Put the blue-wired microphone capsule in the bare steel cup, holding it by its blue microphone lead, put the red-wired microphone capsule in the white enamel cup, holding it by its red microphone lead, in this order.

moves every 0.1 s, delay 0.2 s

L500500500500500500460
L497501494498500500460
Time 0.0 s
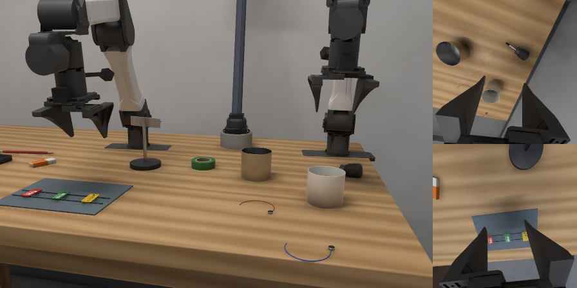C513 R430543456501600502599499487075 L565529459500600501599501487075

L492504484496500501460
L485507471493501501476
L478509458490501501500
L472511449487501502500
L469512443486501502500
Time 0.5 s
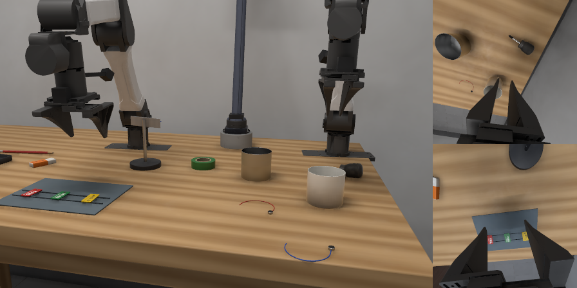C513 R430543456501600502599499487075 L562531453498600496599501486023

L468512441485501502500
L469513442485501502500
L469514443485500502500
L468515441486500502500
L468515440486501502500
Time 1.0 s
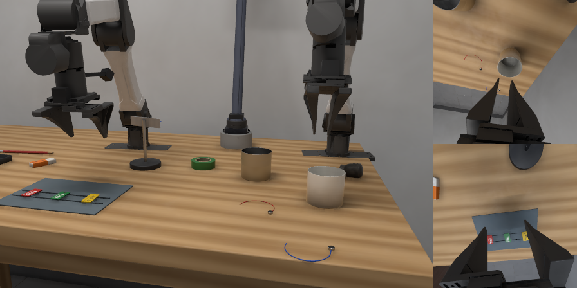C513 R430543456501600502599499487075 L549536428494596474599501484023

L469516440485501502500
L470518442485501501500
L471520442486501501500
L474523447488501501500
L478526454490501501500
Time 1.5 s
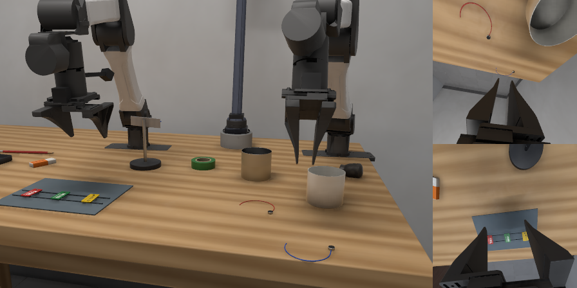C513 R430543456501600502599499487075 L535543401491587452599501483023

L483527464493501500500
L488524474
L492519482
L496515489
L498511496
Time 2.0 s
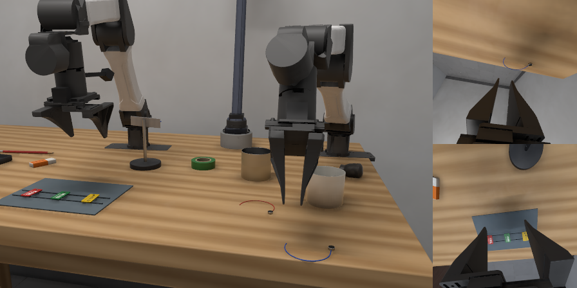C513 R430543456501600502599499487075 L527553383489581442598501483023

hold
hold
L501509500
L497517496500500499500
L493526492498500500500
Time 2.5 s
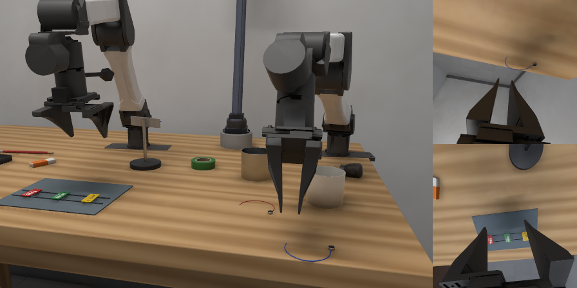C513 R430543456501600502599499487075 L527554381489580441598501482023

L492532489498500501500
L492534492499500500500
L494531496
L497528500
L499525501501500500500
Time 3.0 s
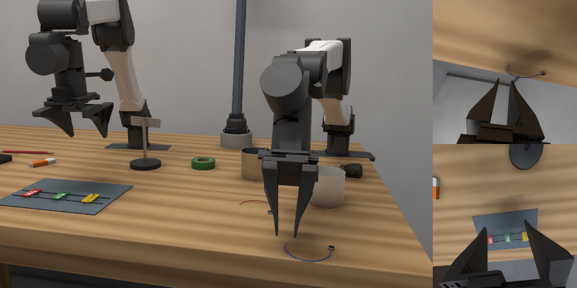C513 R430543456501600502599499487075 L524562377487578439598502482023

L499523502
R500500500 L500500500500500500500
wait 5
L502501501
L504502502
L503504503
L504506504
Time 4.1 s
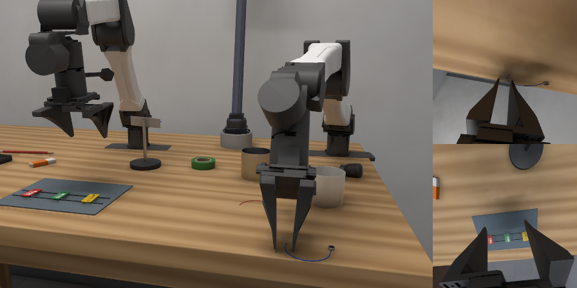C513 R430543456501600502599499487075 L524566377487578438598502483023

L503508504
L503510504502500499485
hold
hold
hold
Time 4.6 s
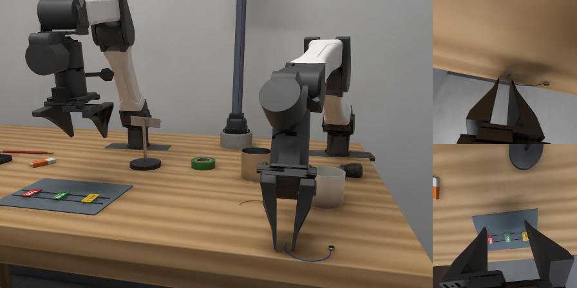C513 R430543456501600502599499487075 L525566377487577437599502483007

hold
hold
L502509504502501500497
hold
hold
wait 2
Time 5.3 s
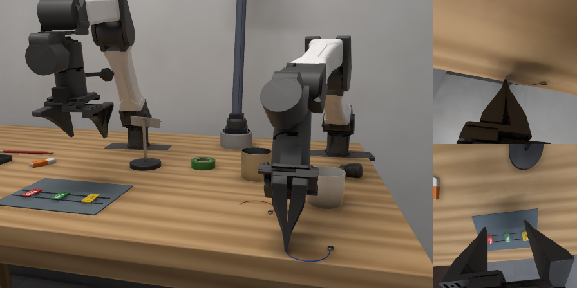C513 R430543456501600502599499487075 L525566377487576437598502483000

hold
L503495505
L507480506
L514466508
L519454506
L515455501
L508466498
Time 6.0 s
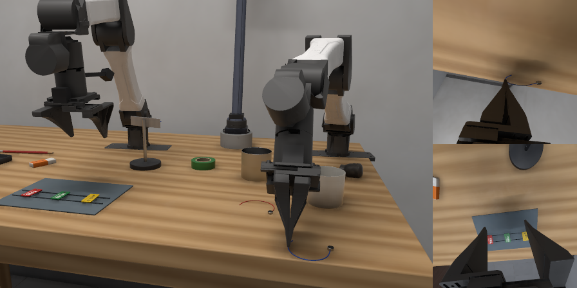C513 R430543456501600502599499487075 L527564379488579440598501482000

L503481498497500501500
hold
hold
hold
hold
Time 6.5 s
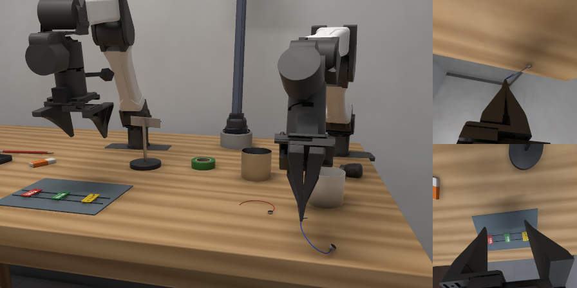C513 R430543456501600502599499487075 L531556380488578439598502483000

hold
hold
hold
hold
hold
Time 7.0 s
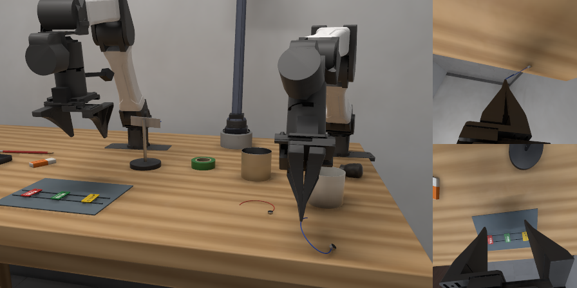C513 R430543456501600502599499487075 L531556380488578439598502483000

hold
hold
hold
hold
L515477503
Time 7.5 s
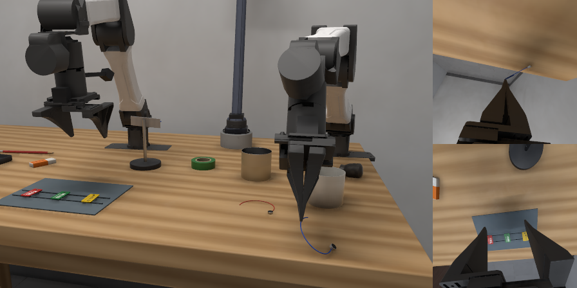C513 R430543456501600502599499487075 L531555380488578439598502483000

L527462507
L528447513499500501500
L517439518499501502500
L504440527501501503500
L496443535503501503500
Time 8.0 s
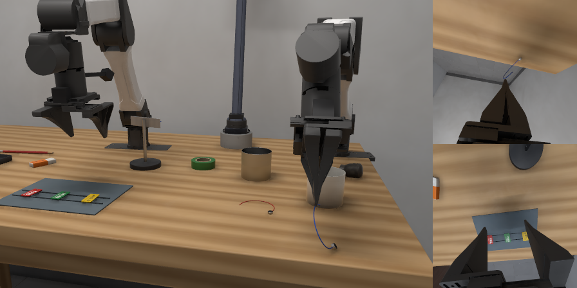C513 R430543456501600502599499487075 L538547381488578439599502483000

L491450547506501501500
L486457559510502500500
L485466566513502500500
L487474567514501500500
L488482568512501500500
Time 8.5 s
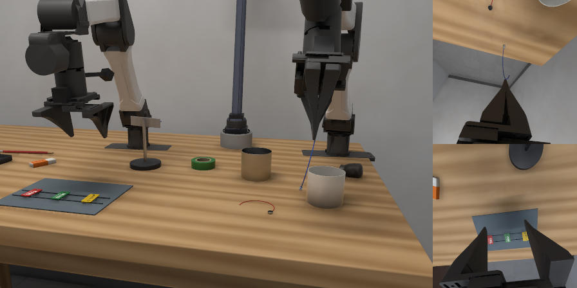C513 R430543456501600502599499487075 L536527399486584447598505482000

L488488567510501501500
L488493569510501501500
L488497568510501501500
L488498569511501501500
L489498569511501500500
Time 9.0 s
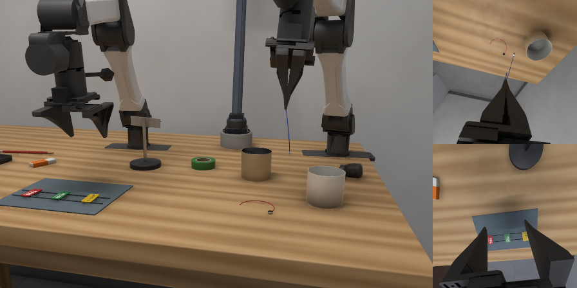C513 R430543456501600502599499487075 L530521432486593467598508481000

L490497564510501500500
L492496556509501501500
L495497545508500501500
L497497534507500500500
L499498521505500500500
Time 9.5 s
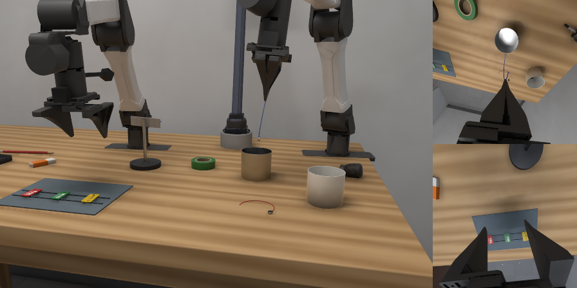C513 R430543456501600502599499487075 L525521459485597482597511481000

L500498512
hold
hold
hold
hold
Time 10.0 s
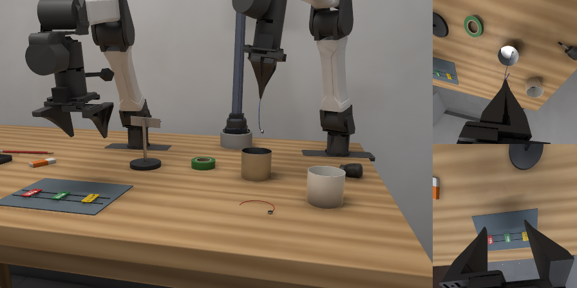C513 R430543456501600502599499487075 L524521465486598487598512481000

hold
hold
hold
hold
hold
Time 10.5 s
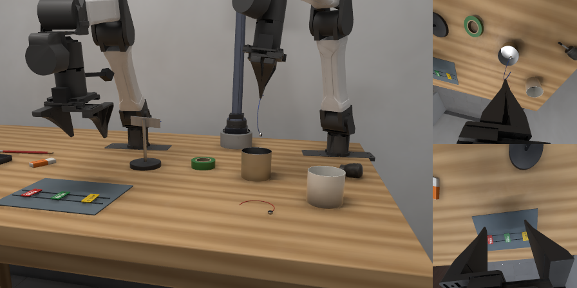C513 R430543456501600502599499487075 L524521465486598487598512481000

hold
hold
hold
L500507503503500498500
L498518500506500495500
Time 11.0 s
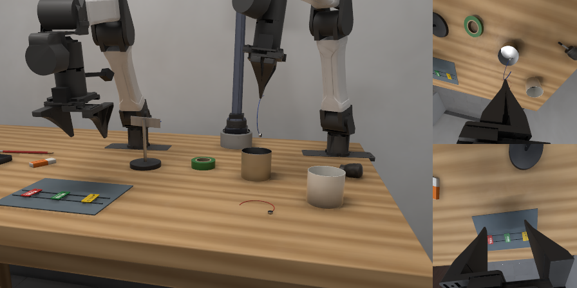C513 R430543456501600502599499487075 L524521465486598487598512481000

L496531496509500492500
L495542494510500489500
L495545493509500491500
L496542493506500494500
L497537496
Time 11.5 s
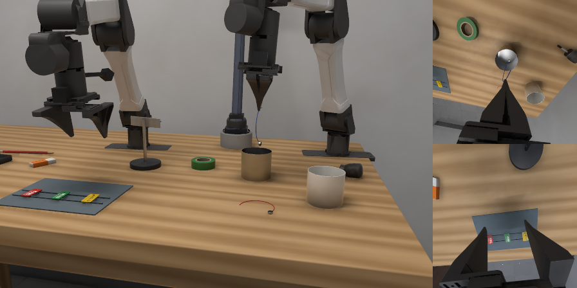C513 R430543456501600502599499487075 L523533463496600496598503482000

L500534499
L501528500
L502522500
L501514500
hold
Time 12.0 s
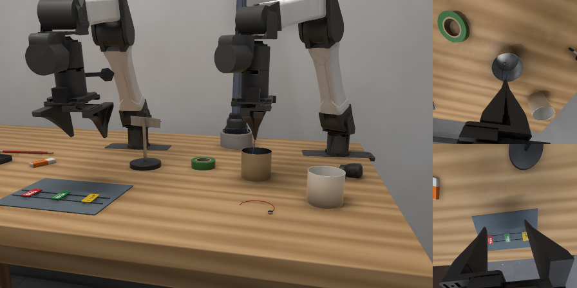C513 R430543456501600502599499487075 L522546462499600499598501482000

hold
hold
hold
hold
hold
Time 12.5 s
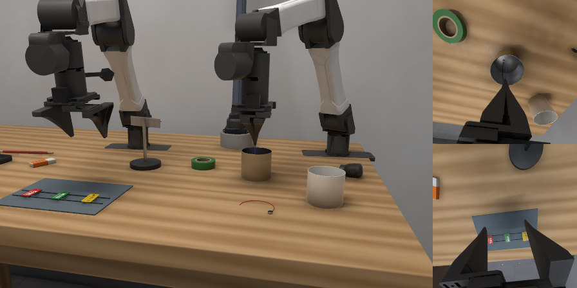C513 R430543456501600502599499487075 L522548462499600499598501482000

hold
hold
hold
hold
hold
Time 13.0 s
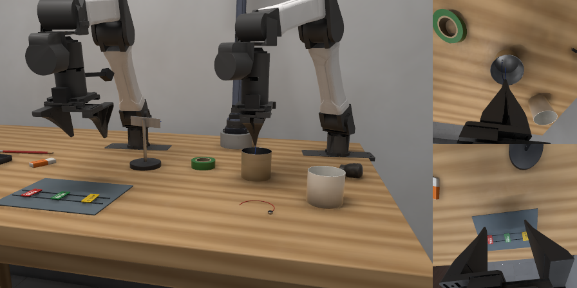C513 R430543456501600502599499487075 L522548462499600499598501482000

L501505499501500499530
hold
hold
hold
hold
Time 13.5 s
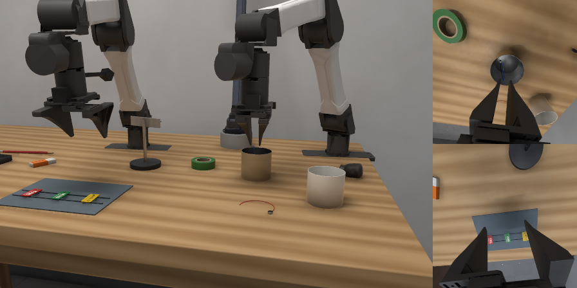C513 R430543456501600502599499487075 L522548462499600500598501483030

hold
hold
hold
hold
L500491497500502499493
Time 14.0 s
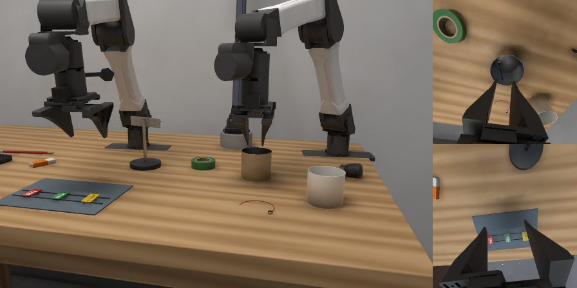C513 R430543456501600502599499487075 L522548462499600500598501483030

L500480492500505499500
L496481473499513500500
L492493454498521501500
L490509440495527502500
L491519435493528502500
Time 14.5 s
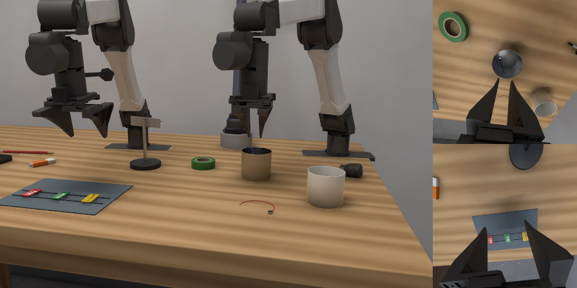C513 R430543456501600502599499487075 L521542459499600499597501475023

L492524438492528502500
L492526443493526501500
L495527459495520500500
L498528475498513498500
L502523490
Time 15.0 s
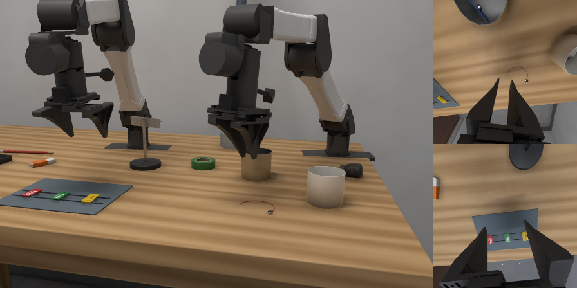C513 R430543456501600502599499487075 L515549431491599489577500436023

L500514493500503499500
hold
hold
hold
L499514498
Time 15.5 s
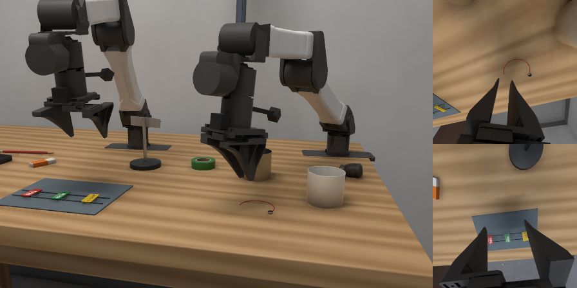C513 R430543456501600502599499487075 L514556425490599488569498427023

L496522499501500498500
L496529499502500497500
L497528499503499497500
L496524500
L496517500501500498500
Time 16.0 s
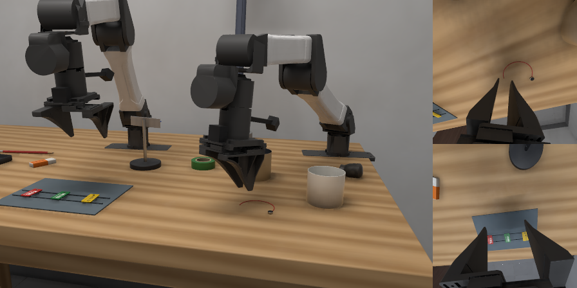C513 R430543456501600502599499487075 L513562425492599490569498427023

L497514500
L498515500502500498500
L499514500
L499513500501500499485
hold
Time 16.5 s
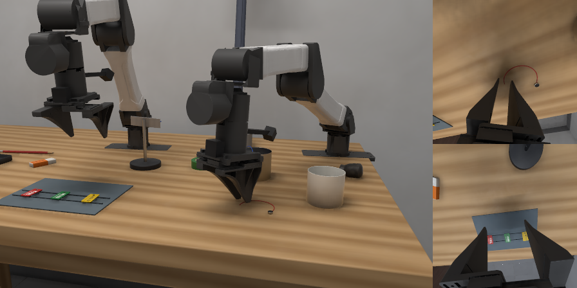C513 R430543456501600502599499487075 L512567424494599491569498427023

L500509502501500498500
hold
hold
hold
L502509499500500498497
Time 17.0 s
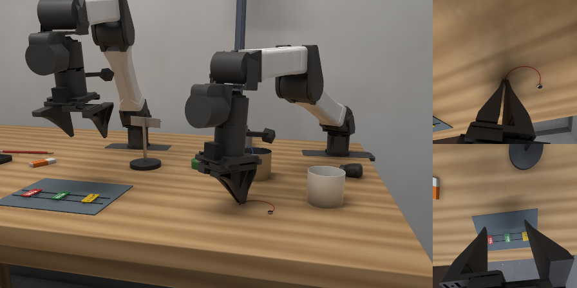C513 R430543456501600502599499487075 L511568425493599492569499427006

hold
hold
hold
hold
hold
hold
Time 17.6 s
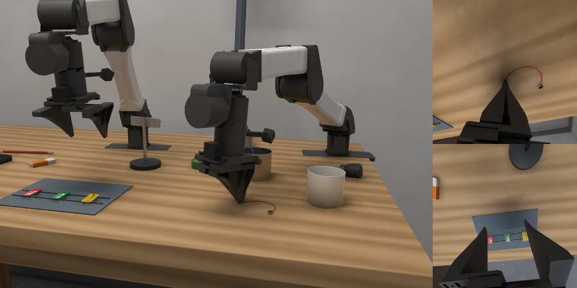C513 R430543456501600502599499487075 L511568425493599492569499427000

L504495497498500499500
L507481494496500501500
L509467488493500503500
L513456480490500505500
L517451473488499507500
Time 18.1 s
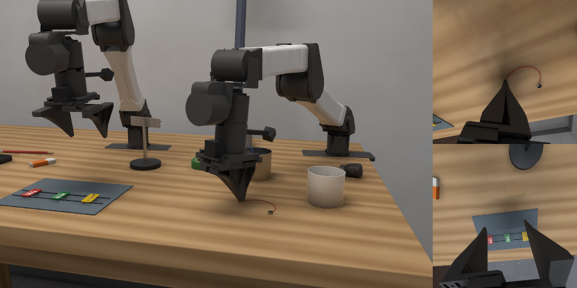C513 R430543456501600502599499487075 L512566424492599491569499427000

L520449470486499507500
L522447477487500506500
L526445489490500503500
L532446501494500500500
L539450511498500498500
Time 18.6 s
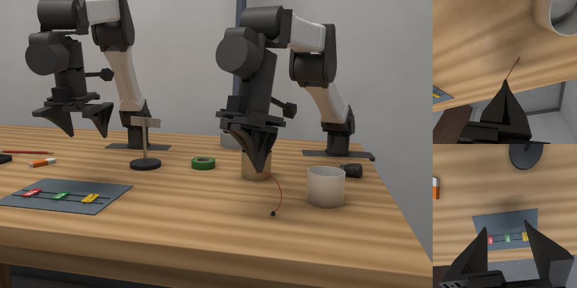C513 R430543456501600502599499487075 L520546415484596476569494428000

L549455519500499496500
L558461524500499496500
L557470526501500496500
L548478522501500497500
L535488516501500497500
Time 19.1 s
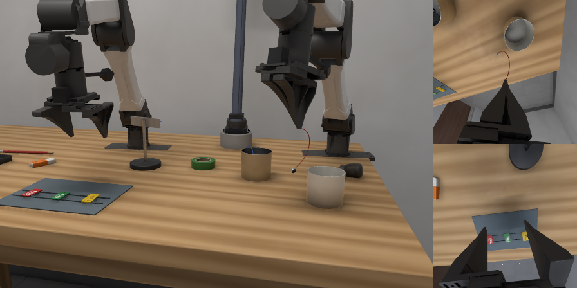C513 R430543456501600502599499487075 L540528422489596476569491429000

L527496513503500497500
L517498508
hold
hold
hold
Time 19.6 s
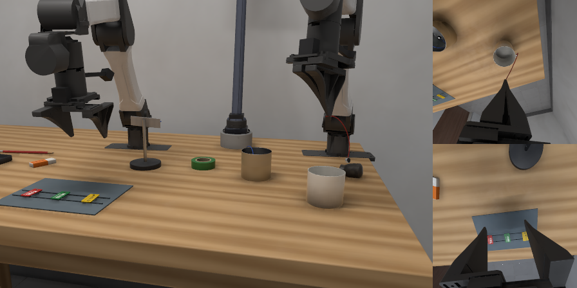C513 R430543456501600502599499487075 L553525427492598479569490428000

hold
hold
hold
hold
hold
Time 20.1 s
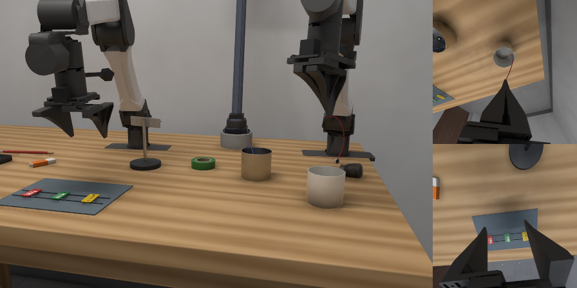C513 R430543456501600502599499487075 L553525427492598480569490428000

hold
hold
hold
hold
L503495502
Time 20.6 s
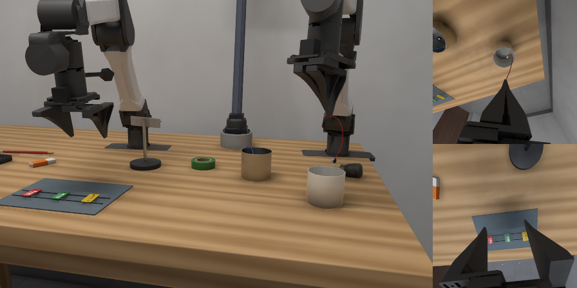C513 R430543456501600502599499487075 L553525427492598480569490428000

L502498501
L500502499500500500500
L498507497501500500500
L497514494503500499500
L495527491506500498500
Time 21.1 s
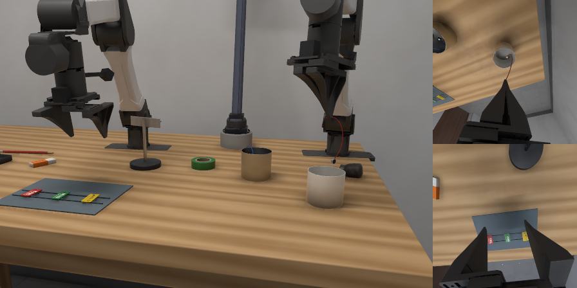C513 R430543456501600502599499487075 L553526428492598480569491428000

L492538489509500497500
L493542490510500496500
L493540492510500497500
L494534495508500497500
L494528497507500498500
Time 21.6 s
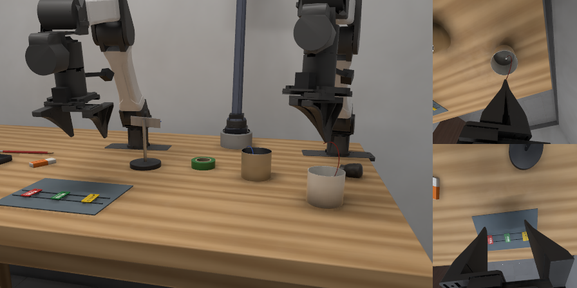C513 R430543456501600502599499487075 L551541424497600492568496427000

L495521499505500498500
L495516500504499499500
L496511501
L497507500502500500500
hold
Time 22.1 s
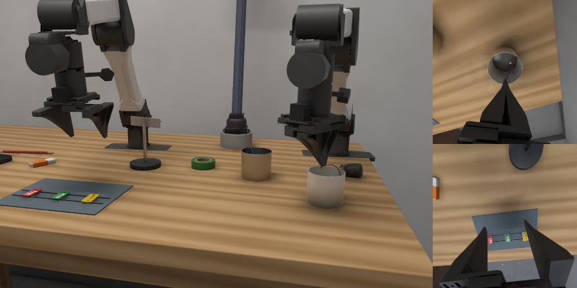C513 R430543456501600502599499487075 L550549423500600499569499428000

hold
L497504501
hold
hold
hold
